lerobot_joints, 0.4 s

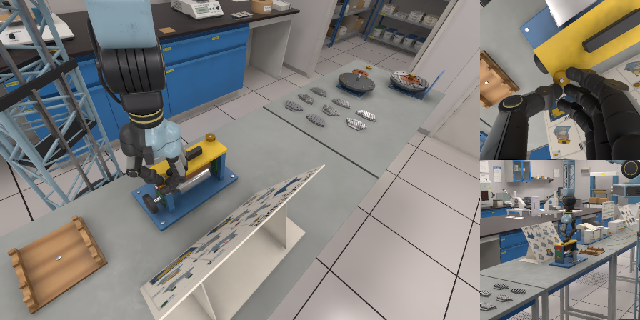R joints 30 57 0 122 30 0 -82, 485 -247 180, 1 -1 -100, 93 37 0, 1, tips 0 -8 170, 30 17 177, 0 16 177, -30 6 173. Torso joints 884. Camera 700 -562 626, -8 70 -71, 97 20 9
{"j1.pos": 29.9, "j2.pos": 57.3, "j3.pos": -0.2, "j4.pos": 122.3, "j5.pos": 29.9, "j6.pos": 0.0, "j7.pos": -81.8, "grip.pos": 1, "thumb_x.pos": 0.0, "thumb_y.pos": -7.9, "thumb_z.pos": 170.3, "index_x.pos": 30.3, "index_y.pos": 17.4, "index_z.pos": 177.2, "middle_x.pos": 0.0, "middle_y.pos": 16.3, "middle_z.pos": 177.5, "ring_x.pos": -30.3, "ring_y.pos": 5.9, "ring_z.pos": 173.2, "t1.pos": 883.7}

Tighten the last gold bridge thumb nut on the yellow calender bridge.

{"j1.pos": 29.7, "j2.pos": 57.2, "j3.pos": -0.4, "j4.pos": 122.4, "j5.pos": 30.4, "j6.pos": 0.0, "j7.pos": -80.8, "grip.pos": 0, "thumb_x.pos": 0.0, "thumb_y.pos": 2.6, "thumb_z.pos": 164.9, "index_x.pos": 30.3, "index_y.pos": 4.4, "index_z.pos": 173.3, "middle_x.pos": 0.0, "middle_y.pos": 4.8, "middle_z.pos": 173.4, "ring_x.pos": -30.3, "ring_y.pos": 5.6, "ring_z.pos": 173.1, "t1.pos": 883.1}
